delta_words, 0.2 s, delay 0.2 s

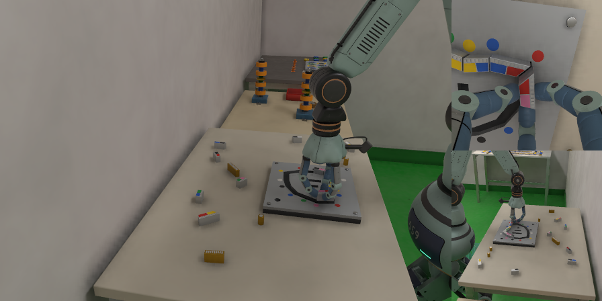R 225 437 755, 4 100 0, -58 2 -82, 13, tips 0 -15 146, 14 7 146, -11 7 145. Base. Camera 484, 0 40 92, 100 0 0

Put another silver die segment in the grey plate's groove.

R right 1 down 7 away 1 close 13t500510495i488491493m510494495 B500500500
